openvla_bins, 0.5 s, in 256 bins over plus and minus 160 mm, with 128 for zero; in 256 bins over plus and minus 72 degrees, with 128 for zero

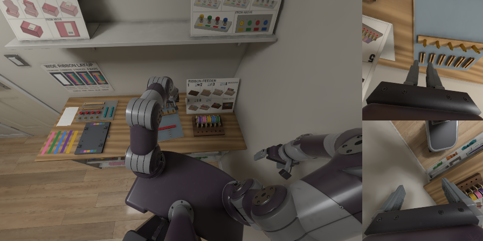R 418 197 583, 0 51 86, -93 -31 18, 94. L -70 -145 983, -7 18 98, -99 12 -9, 22. Base. Head 21 59. Camera 910, 0 -51 -86

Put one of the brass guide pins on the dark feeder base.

128 128 128 128 128 128 255 129 132 130 127 127 121 61 128 128 128 128 128
